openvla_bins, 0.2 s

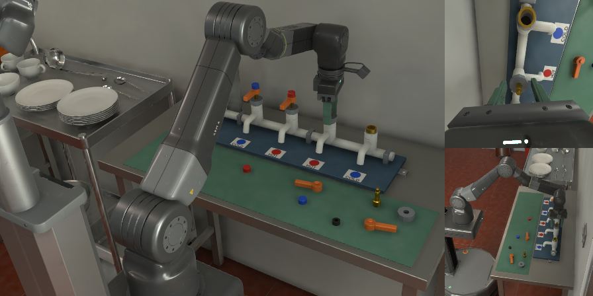R 299 -92 1514, 9 83 55, -39 54 -75, 52. Base. Camera 894, -9 -83 -55

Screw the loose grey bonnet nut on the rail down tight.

128 128 128 120 59 82 120 128 128 128
